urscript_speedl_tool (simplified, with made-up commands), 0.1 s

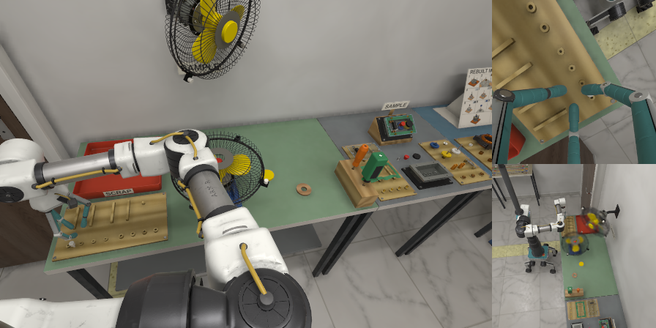R -473 722 398, 1 100 -1, -76 1 -65, 24, tips 0 -18 199, 16 9 199, -15 9 199. Base. Camera 1601, 4 72 69, 100 -6 0

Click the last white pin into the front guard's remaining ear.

speedl(in_tool([0.006, 0.051, 0.015, 0.00, 0.00, 0.00]), a=5)
rq_move(220)
set_thumb([0.000, 0.000, 0.000])
set_index([0.000, 0.000, 0.000])
set_middle([0.000, 0.000, 0.000])
set_base([0.000, 0.000, 0.00])
